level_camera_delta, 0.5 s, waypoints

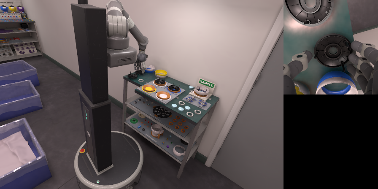R 43 629 1484, 0 100 0, -48 0 88, 83, tips 0 -54 176, 30 52 178, 0 52 178, -30 52 178. Base. Camera 674, 5 53 85, 100 -9 0

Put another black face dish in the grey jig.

R500500500500500500489t500507500i500494500m500494500r500494500 B500500500
